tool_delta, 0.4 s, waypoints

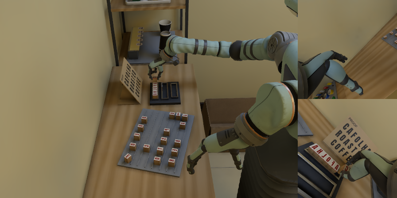R -16 839 1231, -3 100 -1, -100 -3 4, 7, tips 13 27 104, 13 55 105, 5 38 53. L 111 511 411, 0 100 0, 100 0 -3, 81, tips 13 10 103, 18 -89 104, 3 -89 105. Base. Camera 903, -4 62 79, 100 6 0

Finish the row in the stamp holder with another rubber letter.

R502499519500500500493t503525489i504473488m500500500 L500500500500500500500 B500500500
